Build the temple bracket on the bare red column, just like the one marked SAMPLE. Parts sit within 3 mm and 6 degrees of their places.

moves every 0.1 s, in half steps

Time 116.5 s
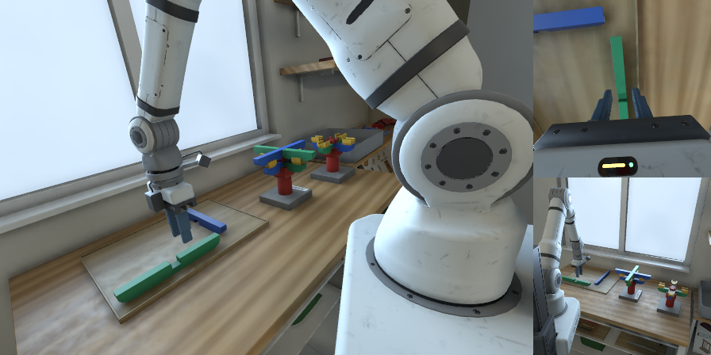C520 R447574367500600500574500433033e497438344

R490522493
R497512501
hold
R500500500
hold
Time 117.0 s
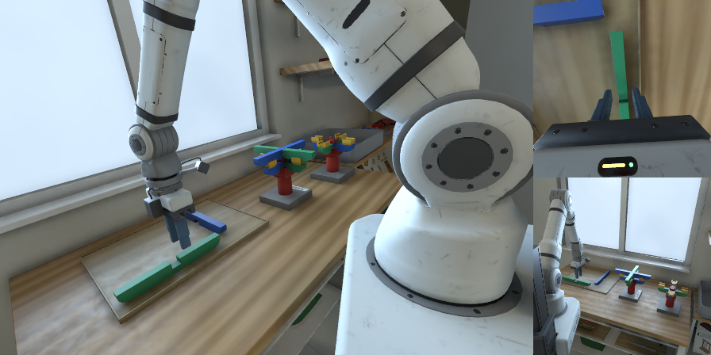C520 R447576367500600500574500433033e495440345

hold
hold
R500508500
R500518500
R500530500
R498538499
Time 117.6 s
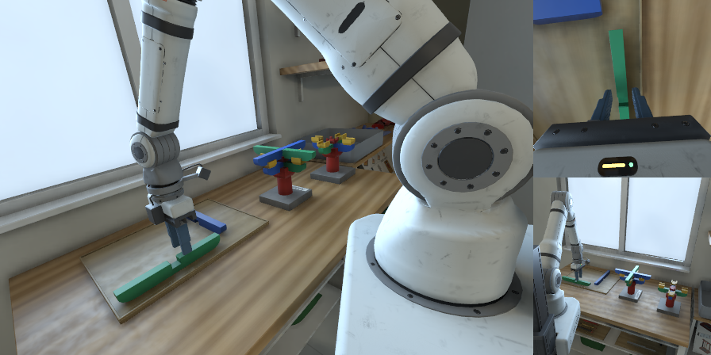C520 R447581367500600500574500433033e492442346

R500538500
R499530502
R500520500
R500512500
hold
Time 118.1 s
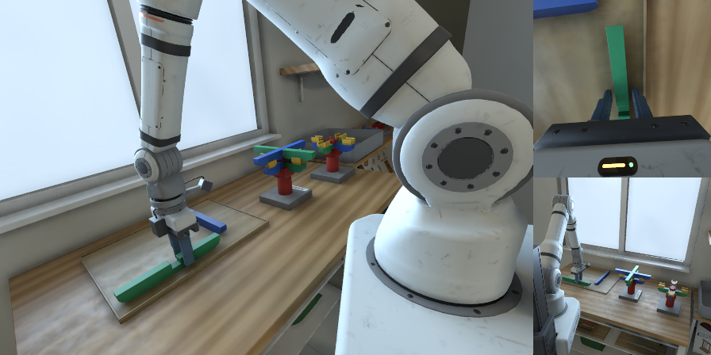C520 R446587367500600500574500433033e488447348

hold
R500500500500500500467
hold
hold
hold
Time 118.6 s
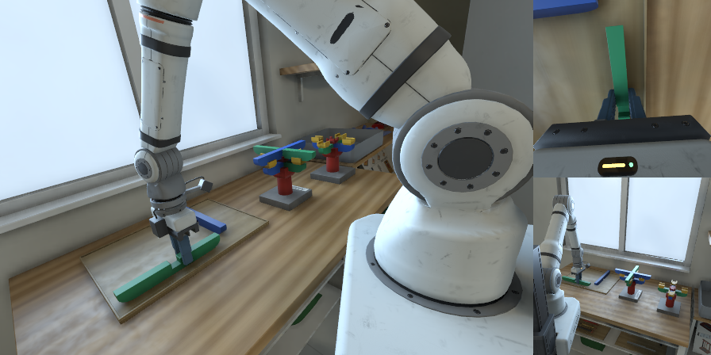C520 R446587367500600500574500433020e488447348

hold
hold
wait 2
R501486498
R503468499
R506442502
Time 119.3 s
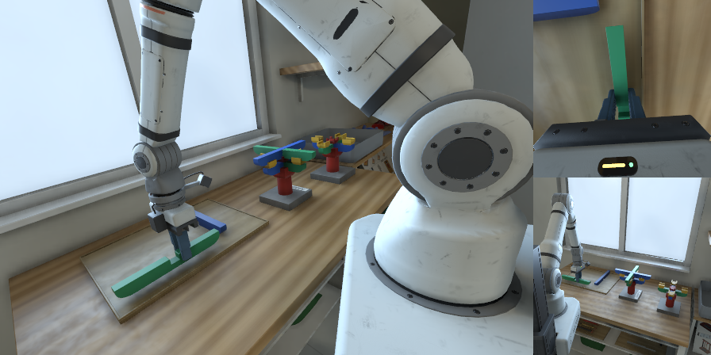C520 R447583367500600500574500433019e490445347

R513420510
R528406521
R545406532
R561416541
R568426549
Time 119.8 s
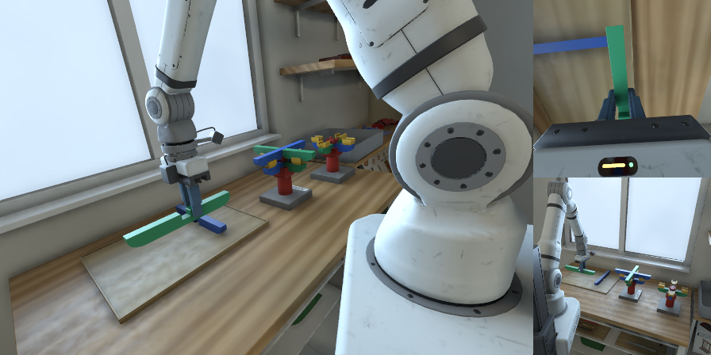C520 R457560375499600500574501433019e508431343

R575436554
R579442558
R581450564
R583456566
R582460568
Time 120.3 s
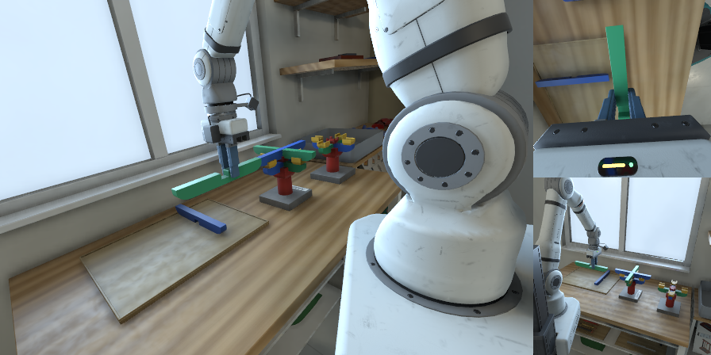C520 R478545391499600500574500433019e526424342

R583462571
R582466572
R584470573
R582474577
R581476579
